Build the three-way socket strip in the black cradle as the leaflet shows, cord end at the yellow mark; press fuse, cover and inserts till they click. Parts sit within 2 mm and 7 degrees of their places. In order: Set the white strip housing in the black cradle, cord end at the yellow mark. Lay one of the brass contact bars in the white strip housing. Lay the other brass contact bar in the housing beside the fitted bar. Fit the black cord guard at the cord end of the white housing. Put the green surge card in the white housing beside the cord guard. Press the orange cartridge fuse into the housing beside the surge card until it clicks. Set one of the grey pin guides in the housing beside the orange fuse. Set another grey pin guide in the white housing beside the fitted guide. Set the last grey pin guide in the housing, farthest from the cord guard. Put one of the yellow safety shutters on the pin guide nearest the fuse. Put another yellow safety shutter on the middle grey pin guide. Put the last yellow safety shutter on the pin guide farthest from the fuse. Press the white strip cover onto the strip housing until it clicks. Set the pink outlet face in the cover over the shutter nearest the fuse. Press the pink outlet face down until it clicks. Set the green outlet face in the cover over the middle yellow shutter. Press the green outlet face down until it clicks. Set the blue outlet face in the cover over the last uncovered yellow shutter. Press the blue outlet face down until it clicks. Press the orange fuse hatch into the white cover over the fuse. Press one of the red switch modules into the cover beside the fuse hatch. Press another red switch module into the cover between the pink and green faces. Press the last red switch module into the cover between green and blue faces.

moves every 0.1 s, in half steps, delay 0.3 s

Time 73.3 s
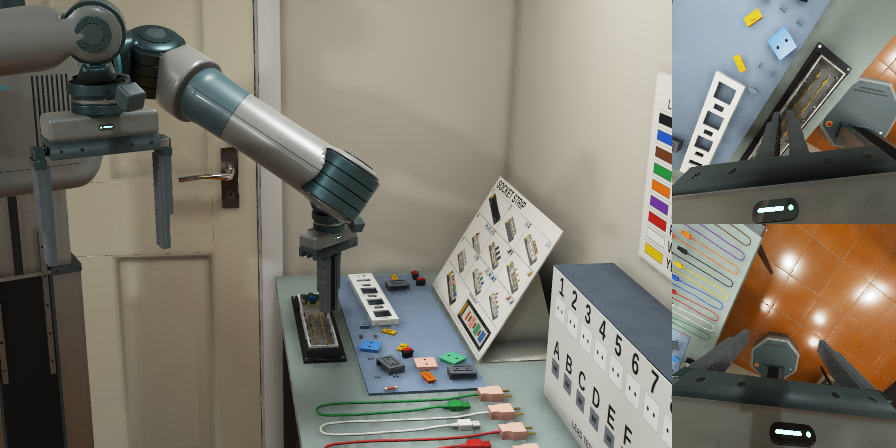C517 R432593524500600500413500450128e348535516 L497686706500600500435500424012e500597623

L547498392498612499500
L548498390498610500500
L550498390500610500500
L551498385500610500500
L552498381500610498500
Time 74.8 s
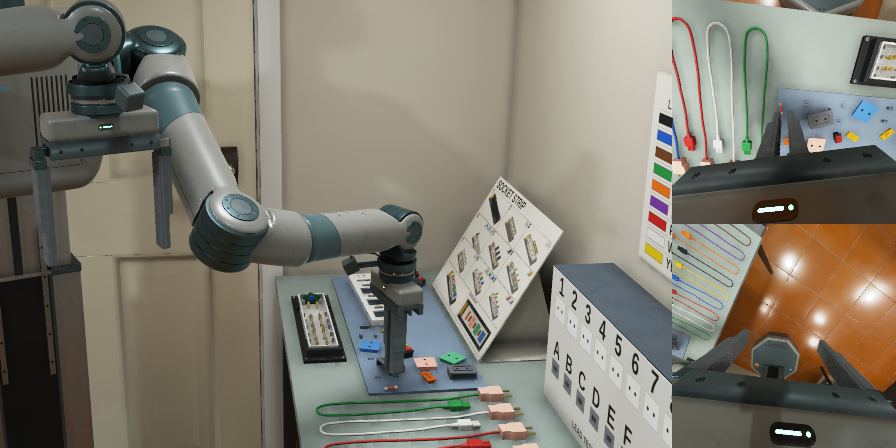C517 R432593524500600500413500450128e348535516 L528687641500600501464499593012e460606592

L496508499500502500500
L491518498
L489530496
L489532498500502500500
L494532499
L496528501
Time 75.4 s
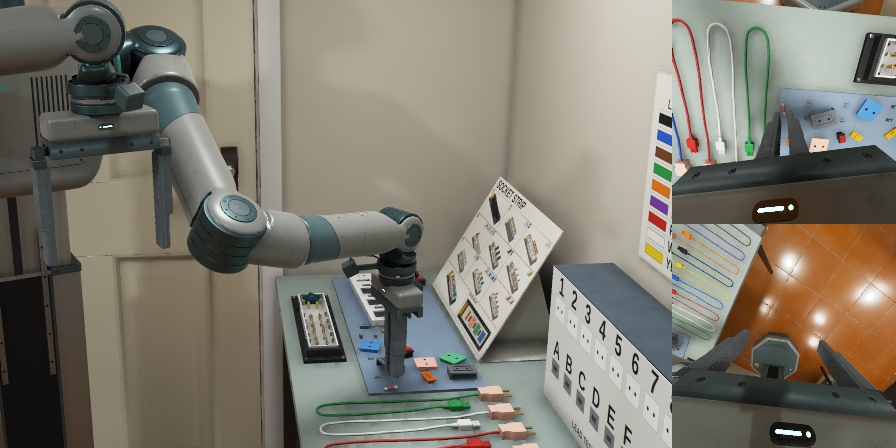C517 R432593524500600500413500450128e348535516 L528689640500600500466500594012e459606592

L498522500
L499514502
hold
hold
hold
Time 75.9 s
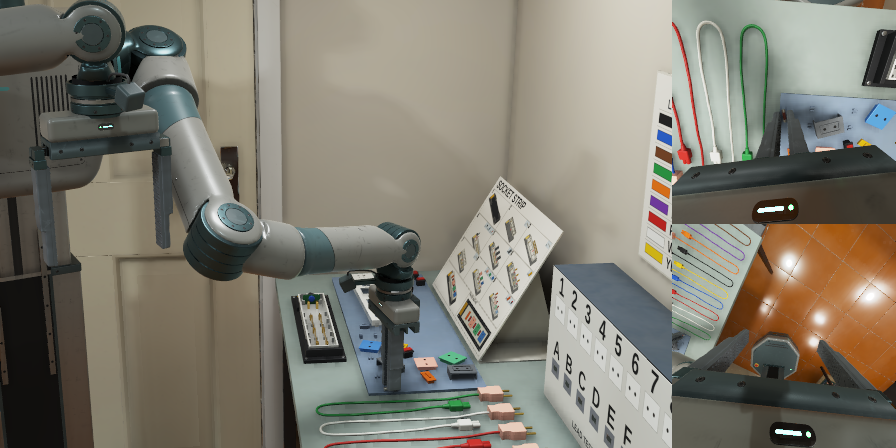C517 R432593524500600500413500450128e348535516 L526695639500600500467500595012e458610593

L498498500500500500488
hold
hold
hold
L499494502
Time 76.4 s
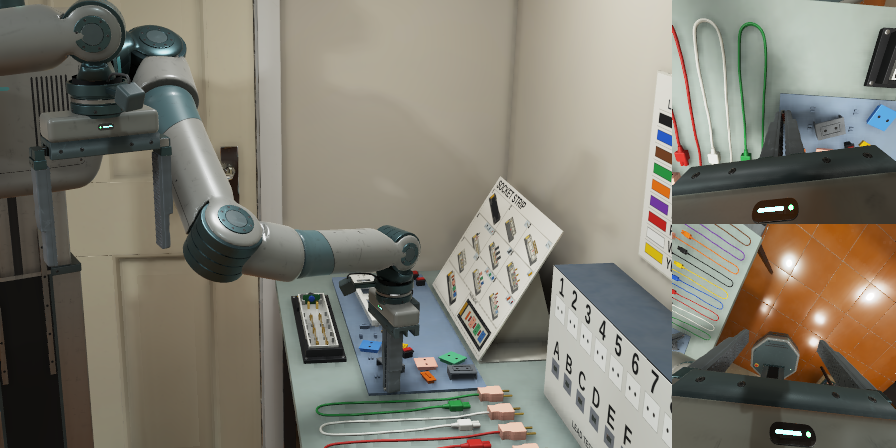C517 R432593524500600500413500450128e348535516 L527696639500600500467500594005e457610594

L496472507500494500500e506482492
L491448521500486500500e511470487
L477438553500460500500e522462489
L463446587500434500500e534468498
L451464614500410500500e548476511
L446478628500396500500e560480521
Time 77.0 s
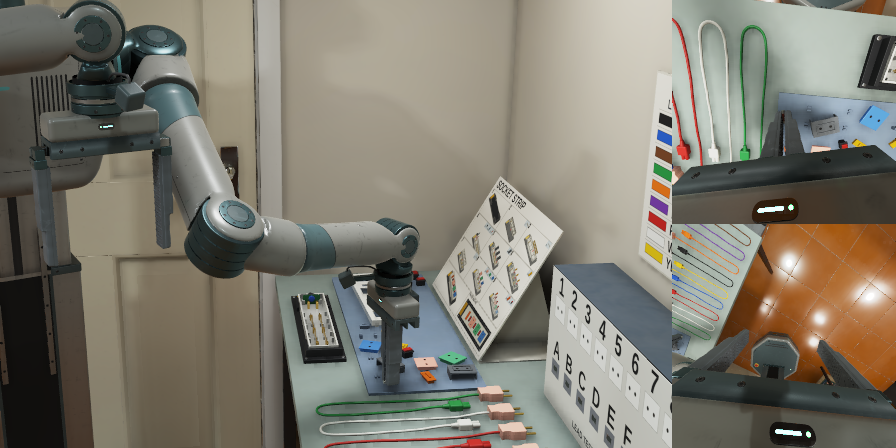C517 R432593524500600500413500450128e348535516 L526692641500600500463500593005e458608593

L446490628500388500500
L447496623500384500500
L449498617500384500500
L451498614500384502500
L452498612500384502500
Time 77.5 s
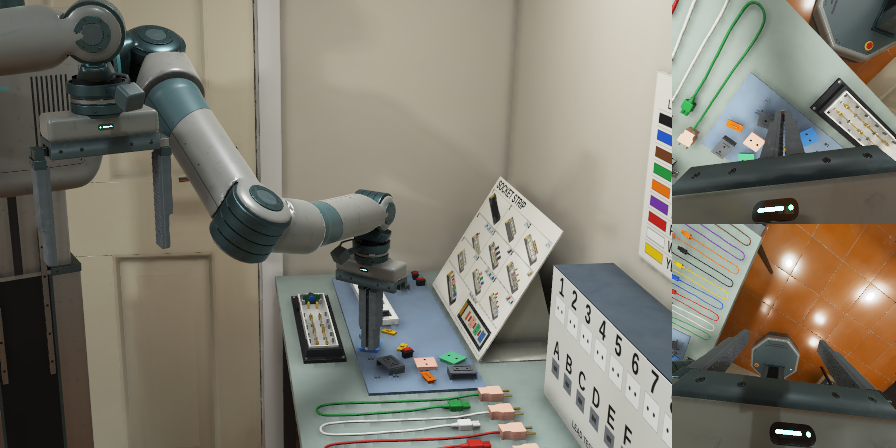C517 R432593524500600500413500450128e348535516 L516686664501600500414501550005e468603595

L452498612500384502500
L452498610500384500500
L451498612500384500500
L451496614500384500500
L449496617500384500500
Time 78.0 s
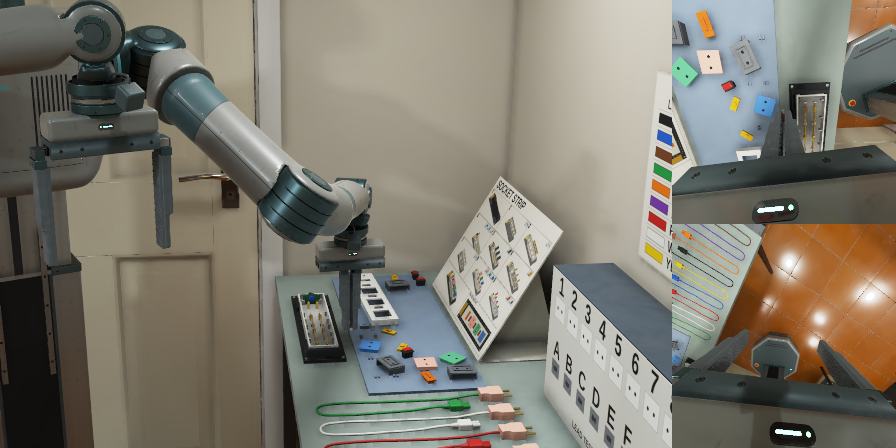C517 R432593524500600500413500450128e348535516 L507686687500600500405500470005e486599606

L446496622500384500500
L445498626500388500500
L447502625500398502500e567486644
L451506616500412502500e551494636
L459514594500434500500e530506610
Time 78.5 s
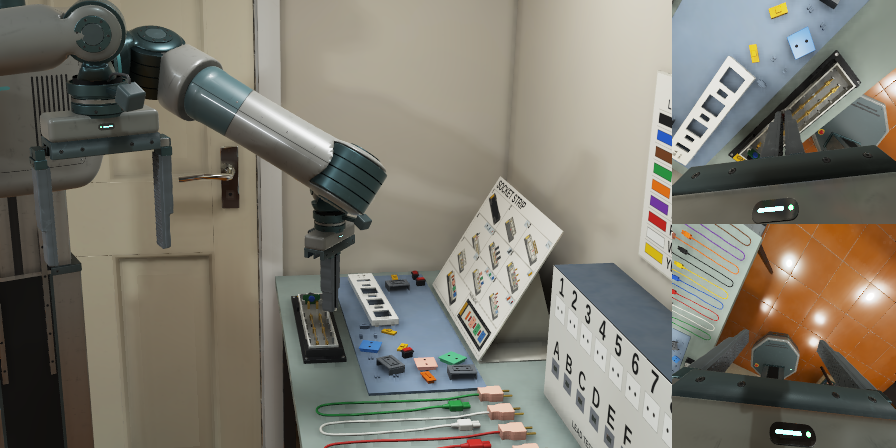C517 R432593524500600500413500450128e348535516 L497686711501600500459500409005e505594629

L471520567500456500500e516508578
L482516537e506508542
L492510516
L495502505502498500500
hold
